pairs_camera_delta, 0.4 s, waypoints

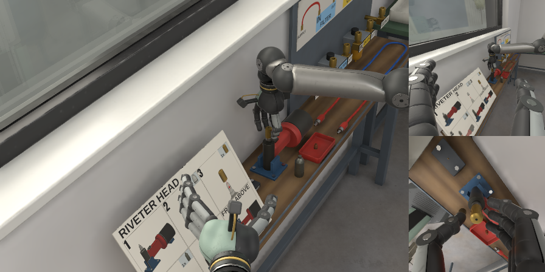R 193 -19 1560, 7 78 63, -30 -58 76, 36, tips 0 -28 144, 23 25 146, 0 26 147, -23 22 146. L 40 104 896, 1 -57 82, 99 12 7, 126, tips 0 76 145, 23 -74 147, 0 -74 147, -23 -74 147. Base. Camera 1127, -8 -78 -62

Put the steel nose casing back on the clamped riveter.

R: position x=-2 y=-2 z=-2 rotation rx=-3.6 ry=-37.7 rz=-30.5 grip=+6 thumb thumb_x=+0 thumb_y=-3 thumb_z=+0 index index_x=+0 index_y=+2 index_z=+1 middle middle_x=+0 middle_y=+3 middle_z=+0 ring ring_x=+0 ring_y=+7 ring_z=+1 | L: position x=+0 y=+0 z=+0 rotation rx=+0.0 ry=+0.0 rz=+0.1 | base forward=+0 left=+0 turn_left=+0.0
